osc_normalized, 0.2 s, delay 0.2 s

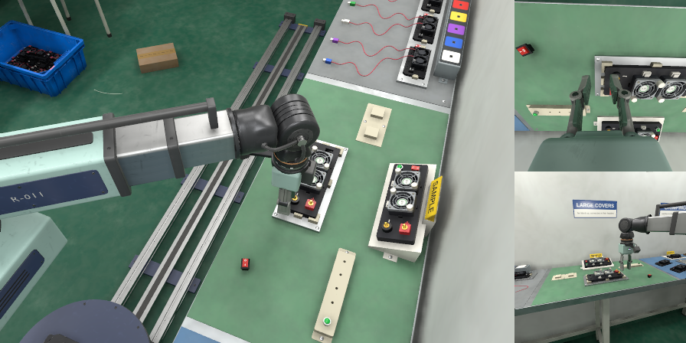R 396 -485 69, 0 0 -100, 100 7 0, 33. Base. Camera -75 -612 796, 56 23 -79, 37 -93 0

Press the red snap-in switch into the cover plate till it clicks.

[-0.251, 0.069, -0.040, -0.002, 0.002, 0.121, 0.32, 0.000, 0.000, 0.000]
